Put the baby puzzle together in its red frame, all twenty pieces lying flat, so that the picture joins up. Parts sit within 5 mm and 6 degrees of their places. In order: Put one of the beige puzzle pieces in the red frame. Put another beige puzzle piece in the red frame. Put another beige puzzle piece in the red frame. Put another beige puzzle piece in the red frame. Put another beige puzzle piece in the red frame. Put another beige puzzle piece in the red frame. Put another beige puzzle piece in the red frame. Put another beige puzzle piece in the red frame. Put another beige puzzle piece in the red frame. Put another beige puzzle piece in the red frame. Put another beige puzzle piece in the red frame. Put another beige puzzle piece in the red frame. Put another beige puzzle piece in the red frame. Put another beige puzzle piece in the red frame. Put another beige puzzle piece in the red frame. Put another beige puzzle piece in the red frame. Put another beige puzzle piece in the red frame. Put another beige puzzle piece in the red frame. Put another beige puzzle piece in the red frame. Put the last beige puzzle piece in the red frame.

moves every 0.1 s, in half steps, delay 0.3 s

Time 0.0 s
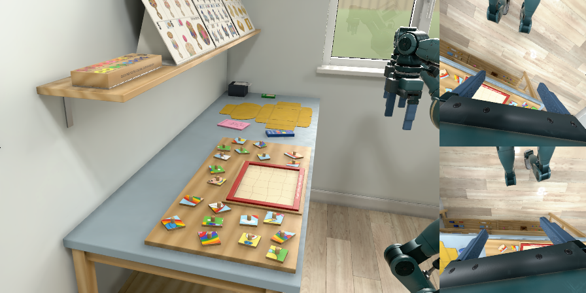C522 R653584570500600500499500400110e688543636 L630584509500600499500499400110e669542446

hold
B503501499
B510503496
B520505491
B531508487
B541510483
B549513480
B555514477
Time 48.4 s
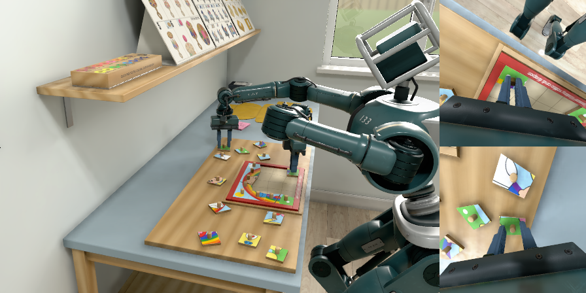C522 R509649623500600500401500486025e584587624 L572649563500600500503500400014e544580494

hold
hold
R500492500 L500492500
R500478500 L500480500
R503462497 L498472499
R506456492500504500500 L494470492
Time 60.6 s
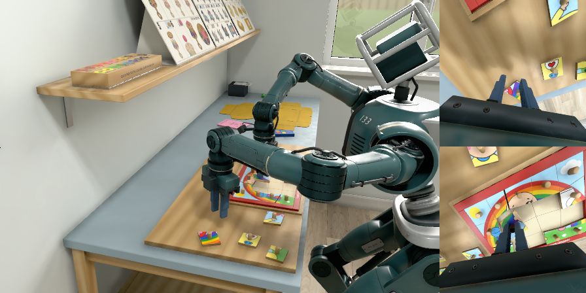C522 R538640534500600501548499588010e576561593 L504641473500600501555501417030e554582417

R499510502 L498506493
hold
hold
R500500500
hold
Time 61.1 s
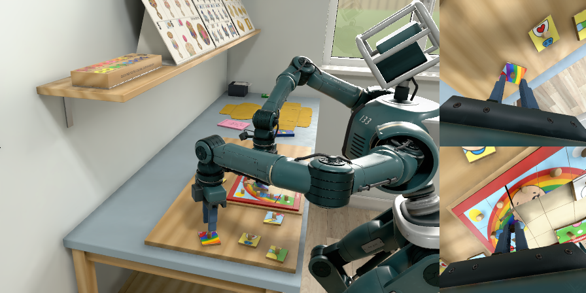C522 R537645531500600500554500584010e575563591 L499643462500600500536500407030e556584415

L500502500
R502502501 L500514500
R504504501 L500526500
R502508501 L500532500
R500510500 L500530500
R495510496 L500522500
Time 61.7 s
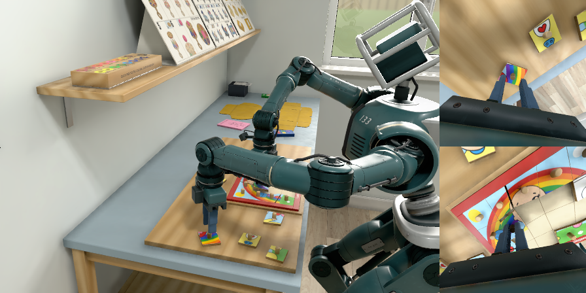C522 R538645531500600500554500584010e575563591 L499646462500600500536500407030e556584415

R492508494 L500512500
R494508495
R497508497
R500506497
hold
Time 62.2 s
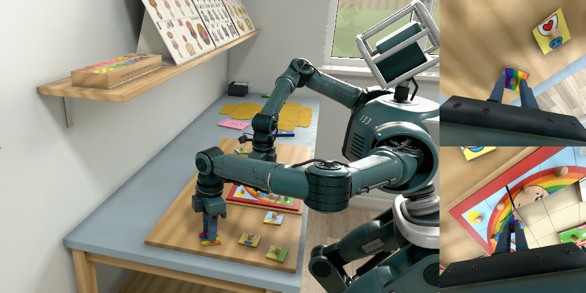C522 R537648531500600500554500584010e574565590 L499651462500600500536500407030e556586415

hold
R500502497498500499520 L498500499500500500470
hold
hold
hold
R502500501
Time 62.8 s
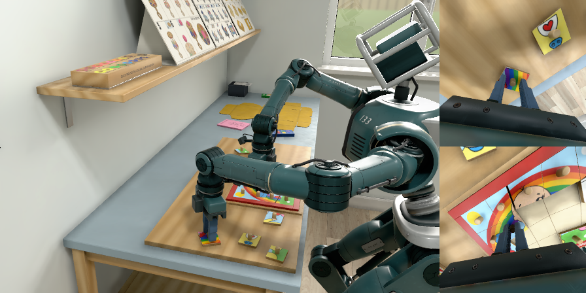C522 R537648530500600500554500584015e573565589 L499651462500600500536500407021e556586415

hold
R499492502 L500492500
R499480502 L500476500
R497470503 L502462504500498500500
R496470507 L505456509500494500500
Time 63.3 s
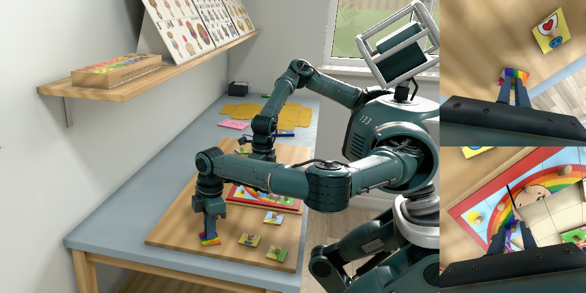C522 R537648530500600500554500584030e574565590 L499651462500600500536500407011e556586415

R492474519 L512462520500486500500
R485480534 L520472532500476500500
R474484559 L535482558500458500500e490484515
R459488591 L552488587501436498500e484478526
R450490614 L566490609501420498500
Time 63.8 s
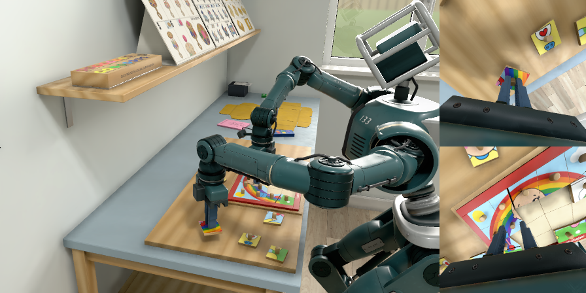C522 R535642533500600500554500584030e575562593 L500641465500600500543500410011e556583415

R447492620 L569492614501416498500
R447494620e518512551 L569492614501414498500
R446498622e514516543 L571494615501414498500
R447504620e509524536 L571496615501412498500
R446510619e505530528 L569498614501412498500
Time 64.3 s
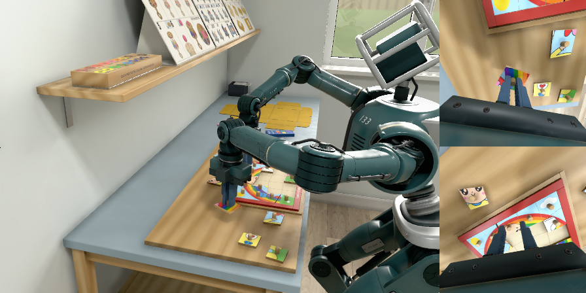C522 R524638559500600500554500584030e580565608 L515638490500600500588500452011e550577426

R448512613 L569500614501414498500
R453512604 L570502613500414500500e480470603
R464510582 L571504615502412501500e486472611
R475506555 L569504614503412500500e497472614
R486504530 L569506614501412498500e504480618
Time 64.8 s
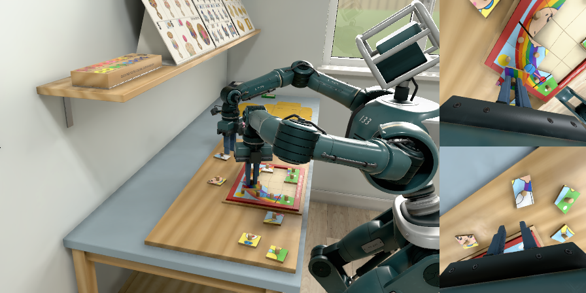C522 R511640590501600500554500584030e580573614 L533638520500600499596500527011e542570449

R493506512 L569506611501414498500e513484620
R497506503 L567508607501418498500
L561508599502426501500
L549512579502440501500
L532518552501458498500
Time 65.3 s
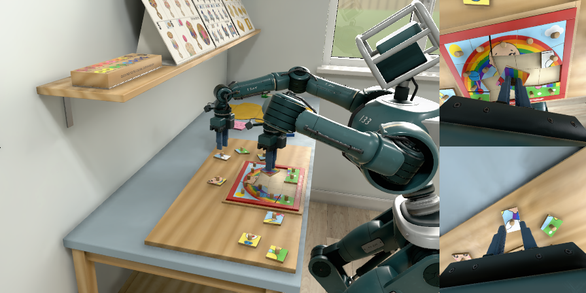C522 R506642601501600500554500584030e579576614 L550639547500600499556500583011e543566475

L515522528501476498500
L505524512
L500520503
L500514500
hold
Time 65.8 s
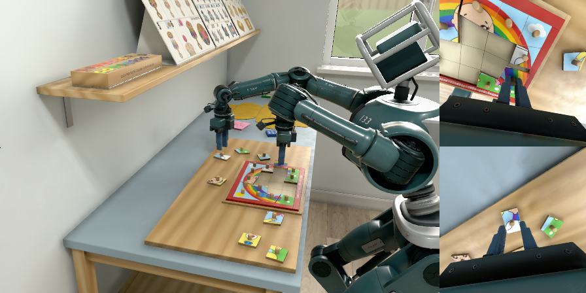C522 R506642601501600500554500584030e579576614 L561643565500600500511500599011e548566495

L500502500
hold
hold
R501514498 L500500500498500493500
R503526497 L501500498496500486500
R503534497 L500506500497500487500
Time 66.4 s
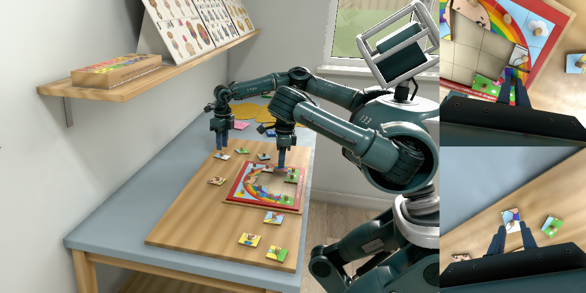C522 R506642601500600500554500584030e579576614 L561646565500600500511500599011e548567495

R501530498499500502500 L500512500
R500522500 L496510505
R500512500 L495506509
L498504506501500506500
L499506502502500510500
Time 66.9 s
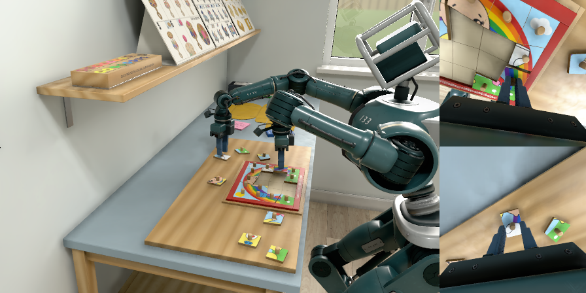C522 R507649600500600500554500584030e579579615 L561647565508600498511501599011e547571495

L500508500504500511500
L499510502504500508500
hold
L499502502500500503500
hold
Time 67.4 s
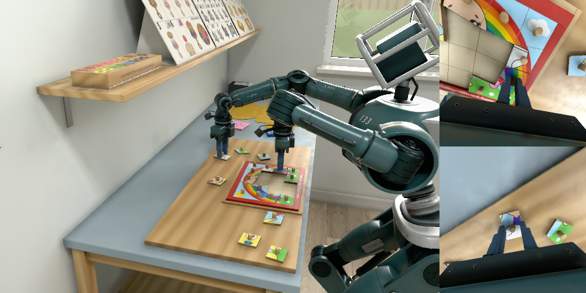C522 R507649600500600500554500584030e579579615 L561649566501600500511500599011e548570496

hold
R499500502500500500470 L499502502500500500519
hold
R500500500
hold
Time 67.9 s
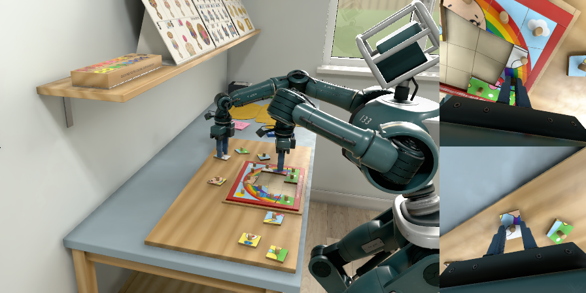C522 R507649600500600500554500584029e579579615 L561649566500600500511500599011e548569497

hold
hold
R500498500 L500498500
R500486500 L501486498
R500470500500498500500 L500474497
R503458497500494500500 L498468493500504500500
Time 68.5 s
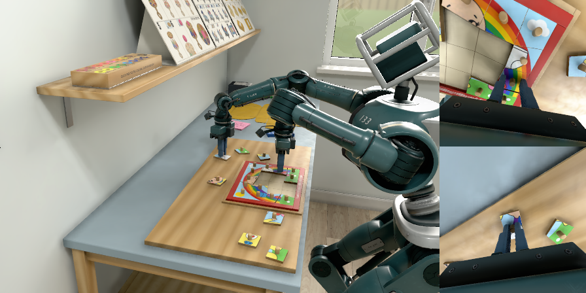C522 R507649600500600500554500584010e579579615 L560649566500600500511500599030e548569497

R508456491500490500500 L497472485500508500500
R515466482500480500500 L496478471500516500500
R524476474500468500500 L491482451500526500500
R541486454500446500500 L482486415500544500500
R556488435500424500500 L475486383500562500500
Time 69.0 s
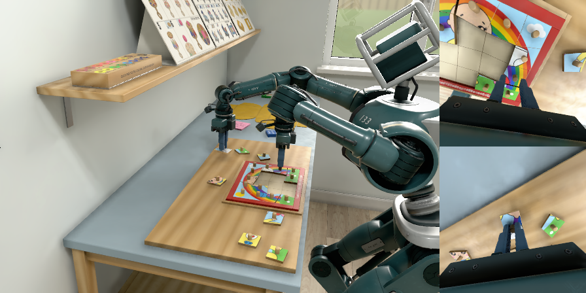C522 R508640599499600500547500588010e581574616 L560643563500600500517500599030e547566492

R565490424500412500500 L473490366500572500500
R567492425500412500500e517480511 L474492365499574502500e493502361
R567496425498412499500e512482505 L473498363497574500500e505508359
R567500425498412499500 L471500362497574500500e518518356
R567504425500412500500 L471506362497574500500e529530355
